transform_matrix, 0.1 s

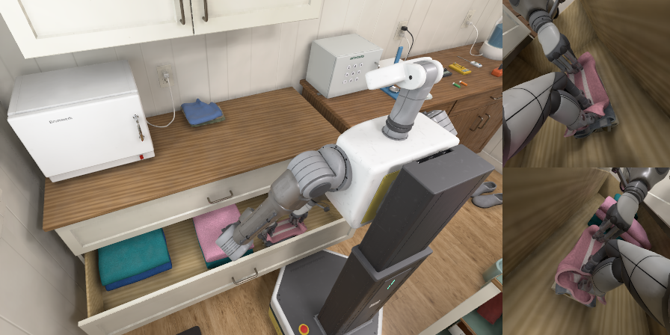R 347 2 54, 1 -1 -100, 5 100 -1, 5, tips 16 38 135, 25 60 136, 7 60 136, -12 52 132. L 347 177 54, 0 1 -100, -13 99 1, 6, tips 16 -35 135, 25 -57 137, 7 -57 136, -11 -52 132. Base. Camera -358 633 1375, 63 -31 -71, -42 -91 3
right matrix: -0.999 0.049 0.006 0.347 0.049 0.999 -0.015 0.002 -0.006 -0.014 -1.000 0.054; gripper: 0.005; thumb: 0.016 0.038 0.135; index: 0.025 0.060 0.136; middle: 0.007 0.060 0.136; ring: -0.012 0.052 0.132
left matrix: -0.992 -0.125 -0.001 0.347 -0.125 0.992 0.013 0.177 0.000 0.013 -1.000 0.054; gripper: 0.006; thumb: 0.016 -0.035 0.135; index: 0.025 -0.057 0.137; middle: 0.007 -0.057 0.136; ring: -0.011 -0.052 0.132
base: 0.000 0.000 0.000

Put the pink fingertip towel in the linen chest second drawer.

right matrix: -0.999 0.050 0.005 0.348 0.050 0.999 -0.017 0.000 -0.005 -0.017 -1.000 0.053; gripper: 0.000; thumb: 0.017 0.049 0.131; index: 0.024 0.053 0.133; middle: 0.007 0.057 0.134; ring: -0.012 0.055 0.132
left matrix: -0.992 -0.125 -0.002 0.347 -0.125 0.992 0.016 0.179 0.000 0.016 -1.000 0.054; gripper: 0.000; thumb: 0.018 -0.049 0.131; index: 0.023 -0.048 0.134; middle: 0.007 -0.055 0.135; ring: -0.011 -0.055 0.132
